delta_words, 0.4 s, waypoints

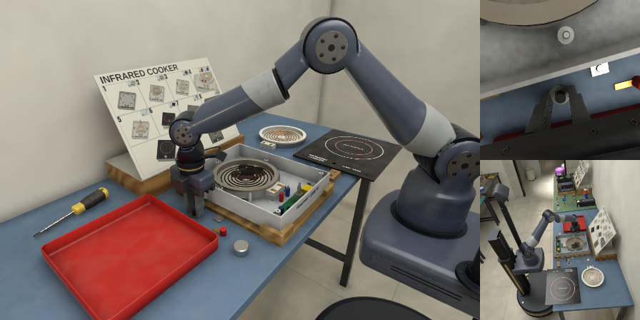R -118 464 631, 1 100 -1, 78 -1 -63, 26. Base. Camera 466, 0 45 89, 100 0 0

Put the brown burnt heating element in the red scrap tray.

R up 45 cw 4 B500500500
